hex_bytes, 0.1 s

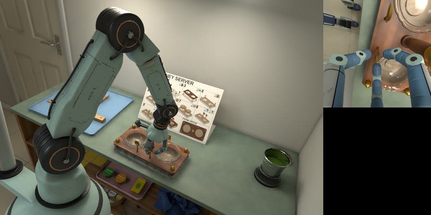R 13 730 735, -17 98 6, 71 8 70, 25, tips 0 -21 146, 19 10 146, -17 9 146. Base. Camera 831, 4 56 83, 100 -7 0

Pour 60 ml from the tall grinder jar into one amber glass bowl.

8047FE7E7800800800CDA800800800800800800800800800800800800
